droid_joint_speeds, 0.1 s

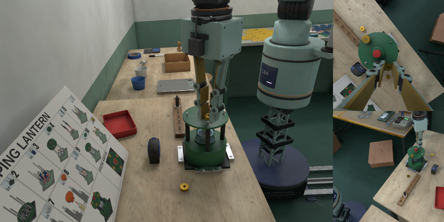R joints -34 45 82 0 53 -169, 772 499 196, 0 0 -100, -39 92 0, 23. Torso joints 233. Base. Camera 1049 998 525, -26 -83 -49, -94 33 -6

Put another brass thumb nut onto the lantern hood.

[0.00, 0.00, 0.03, 0.00, -0.03, 0.00, 0.88, 0.000, 0.000, 0.000, 0.00]
